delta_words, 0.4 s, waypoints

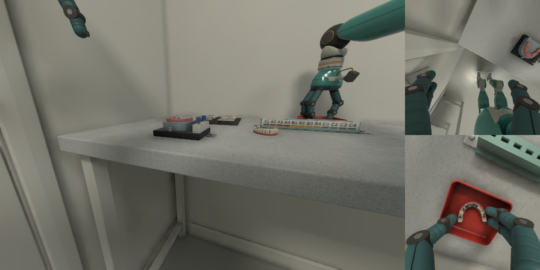R 402 51 465, 0 100 -1, -100 0 -9, 53, tips 0 -37 146, 12 31 147, -12 36 146. L -267 -114 239, 0 100 0, 99 0 10, 126, tips 0 75 145, 12 -74 147, -12 -74 147. Base. Camera 79, 0 24 97, 100 0 0

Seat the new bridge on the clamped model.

R left 15 up 54 near 8 cw 1 open 15t500491500i500513500m500509500 L right 0 B500500500
